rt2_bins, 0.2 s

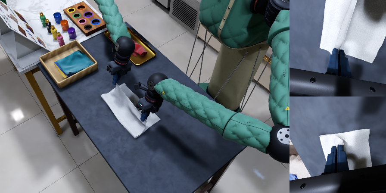R 688 -74 75, 35 4 -94, -93 -11 -35, 2. L 672 174 68, 35 4 -94, -93 -11 -35, 2. Base. Camera 992 712 1104, -30 -50 -81, -86 51 0

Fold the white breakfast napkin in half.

0 114 126 118 129 125 128 252 114 126 120 128 123 128 253 128 128 128
